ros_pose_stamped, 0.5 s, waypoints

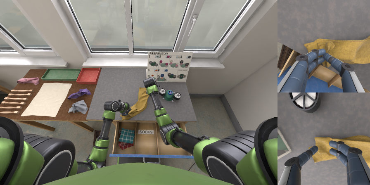R 619 -95 832, 7 -2 -100, -97 21 -7, 28, tips 0 -23 146, 12 22 146, -12 22 146. L 410 106 797, 2 -4 -100, 49 -87 5, 0, tips 0 6 145, 12 -4 146, -12 -4 146. Base. Head 0 57. Camera 103 1 1601, 54 0 -84, 0 -100 0
right_pose: {position: {x: 0.6191, y: -0.0949, z: 0.8319}, orientation: {x: -0.627, y: 0.778, z: -0.028, w: 0.021}}
right_gripper: {position: 0.0284}
right_thumb: {thumb_x: 0.0000, thumb_y: -0.0234, thumb_z: 0.1455}
right_index: {index_x: 0.0115, index_y: 0.0222, index_z: 0.1462}
right_middle: {middle_x: -0.0115, middle_y: 0.0218, middle_z: 0.1462}
left_pose: {position: {x: 0.4102, y: 0.1056, z: 0.7971}, orientation: {x: 0.967, y: 0.255, z: 0.006, w: 0.024}}
left_gripper: {position: 0.0000}
left_thumb: {thumb_x: 0.0000, thumb_y: 0.0063, thumb_z: 0.1448}
left_index: {index_x: 0.0115, index_y: -0.0037, index_z: 0.1463}
left_middle: {middle_x: -0.0115, middle_y: -0.0036, middle_z: 0.1464}
base: {forward: 0.0000, left: 0.0000, turn_left: 0.000}
head: {pan: 0.002, tilt: 0.999}

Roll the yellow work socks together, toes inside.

right_pose: {position: {x: 0.6224, y: -0.0979, z: 0.8167}, orientation: {x: -0.648, y: 0.761, z: -0.021, w: 0.013}}
right_gripper: {position: 0.0250}
right_thumb: {thumb_x: 0.0000, thumb_y: -0.0214, thumb_z: 0.1450}
right_index: {index_x: 0.0115, index_y: 0.0207, index_z: 0.1462}
right_middle: {middle_x: -0.0115, middle_y: 0.0210, middle_z: 0.1462}
left_pose: {position: {x: 0.4102, y: 0.1055, z: 0.7971}, orientation: {x: 0.966, y: 0.259, z: 0.007, w: 0.024}}
left_thumb: {thumb_x: 0.0000, thumb_y: -0.0160, thumb_z: 0.1320}
left_index: {index_x: 0.0115, index_y: 0.0141, index_z: 0.1367}
left_middle: {middle_x: -0.0115, middle_y: 0.0148, middle_z: 0.1367}
base: {forward: -0.0003, left: -0.0002, turn_left: 0.000}
